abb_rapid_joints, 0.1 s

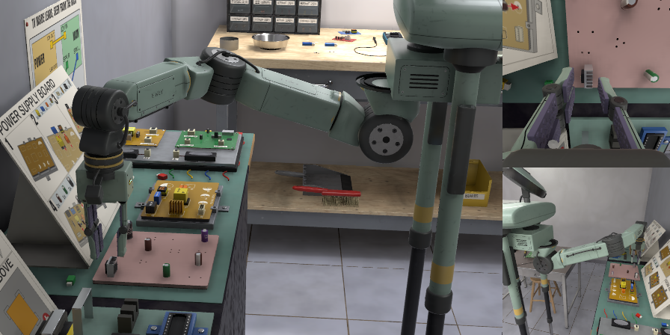R joints 0 109 -94 71 -71 93 -20, 713 366 64, 0 0 -100, -100 -3 0, 30. Torso joints 615. Base. Camera 375 1487 669, 8 -93 -37, -100 -9 2
MoveAbsJ [-0.3,108.5,-93.8,71.5,-71.3,92.6,-20.1], vmax, fine, tool0;
g_MoveTo 30.3;
Set_torso [615.2];
Set_base [0.0,0.0,0.0];

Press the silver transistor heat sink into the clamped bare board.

MoveAbsJ [-0.1,108.1,-94.0,72.0,-71.6,92.0,-20.0], vmax, fine, tool0;
Set_base [0.1,0.0,0.0];
